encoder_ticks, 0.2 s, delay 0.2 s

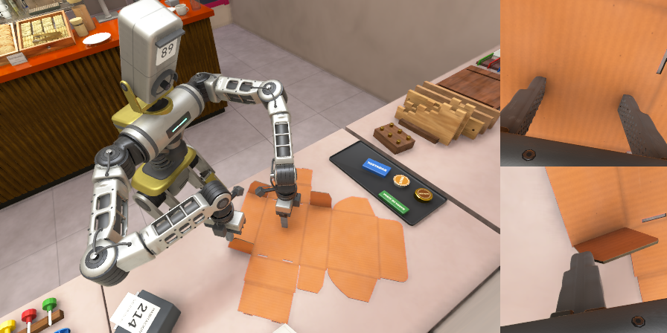R joints 79 52 -79 117 -94 95 -36, 384 -191 88, -1 0 -100, 98 19 -1, 0. L joints 96 4 -116 71 -76 68 -106, 491 -2 15, 1 0 -100, -20 98 0, 74. Torso joints 331. Base. Camera 718 -487 829, -41 56 -72, 87 48 -12
2952,2634,1146,3382,977,3133,1639,0,3135,2096,728,2850,1184,2821,842,74,331,0,0,2048

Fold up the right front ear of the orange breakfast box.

2963,2540,1139,3202,958,3125,1553,0,3119,2094,724,2844,1183,2812,829,74,330,0,0,2048
